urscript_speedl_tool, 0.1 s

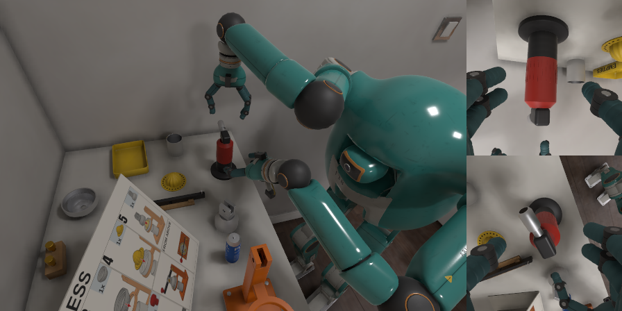R 9 444 674, 0 100 -1, 99 0 -10, 75, tips 0 -47 146, 12 46 147, -12 46 147. L 54 548 551, -44 57 69, -84 0 -53, 74, tips 0 46 145, 12 -45 147, -12 -45 147. Camera 666, 4 68 73, 100 -6 0

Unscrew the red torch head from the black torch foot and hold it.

speedl(in_tool([-0.064, -0.011, 0.120, 0.02, 0.04, -0.12]), a=5) # right
rq_move(104) # right
set_thumb([0.000, 0.024, -0.002]) # right
set_index([0.000, -0.019, -0.001]) # right
set_middle([0.000, -0.019, -0.001]) # right
speedl(in_tool([0.045, -0.007, 0.163, 0.01, -0.16, 0.00]), a=5) # left
rq_move(106) # left
set_thumb([0.000, 0.000, 0.000]) # left
set_index([0.000, 0.000, 0.000]) # left
set_middle([0.000, 0.000, 0.000]) # left
